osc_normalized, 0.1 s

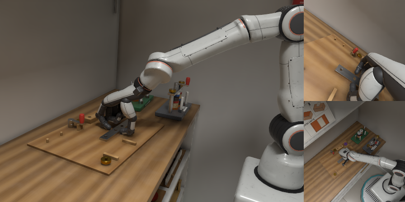R 623 204 865, 1 -1 -100, 100 3 1, 19, tips 24 38 155, 24 95 156, 9 62 105, -14 57 94, -30 56 85. Base. Camera 168 930 1276, 39 -87 -31, -90 -43 9

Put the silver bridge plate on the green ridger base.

[0.000, 0.000, 0.000, 0.000, 0.000, 0.000, 0.82, 0.000, 0.000, 0.000, 0.000, 0.000, 0.000, 0.000, 0.000, 0.000, 0.000, 0.000, 0.000, 0.000, 0.000, 0.000, 0.000, 0.000, 0.000]
